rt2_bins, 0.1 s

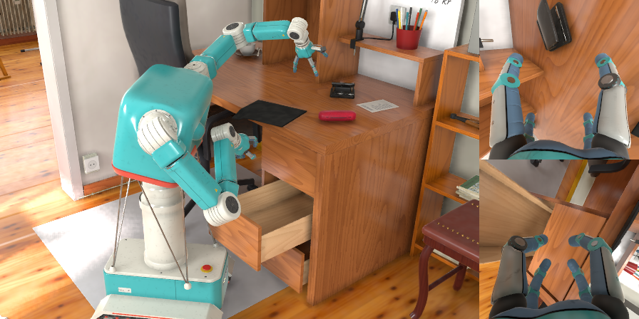R 316 133 674, 34 72 -60, 69 24 68, 47, tips 0 -32 123, 28 0 123, 0 28 123, -28 0 123. L 530 556 907, 28 55 -79, 38 -82 -44, 126, tips 0 73 123, 73 0 123, 0 -73 123, -73 0 123. Camera 524 -1731 1548, -12 89 -44, 99 13 0

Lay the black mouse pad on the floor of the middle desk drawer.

0 127 143 139 142 132 126 196 128 123 131 140 128 134 128 141 134 116 128 134 128 128 128 128 128 128 0 128 128 128 128 128 128 128 128 128 128 128 128
